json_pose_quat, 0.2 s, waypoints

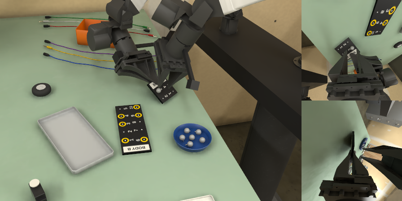R 452 -73 37, -14 84 -53, -26 48 84, 5. L 450 -18 63, 21 -41 -89, 97 -4 25, 28. Camera 777 644 563, -32 -73 -60, -93 38 3
{"right": {"position": [0.452, -0.073, 0.037], "rotation": [0.002, -0.152, 0.861, 0.486], "gripper": 0.005}, "left": {"position": [0.450, -0.018, 0.063], "rotation": [0.231, 0.717, 0.655, -0.061], "gripper": 0.028}}

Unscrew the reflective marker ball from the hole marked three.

{"right": {"gripper": 0.000}, "left": {"position": [0.450, -0.018, 0.060], "rotation": [0.253, 0.813, 0.525, -0.020]}}
